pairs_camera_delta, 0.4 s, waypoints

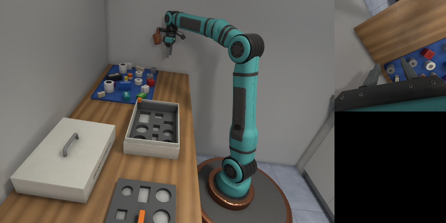R 9 -376 1384, -11 83 55, -26 51 -82, 56. Base. Camera 1442, 12 -82 -55

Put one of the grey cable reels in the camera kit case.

position x=-95 y=+21 z=+72 rotation rx=+0.2 ry=-0.2 rz=+0.2 | base forward=+0 left=+0 turn_left=+0.0
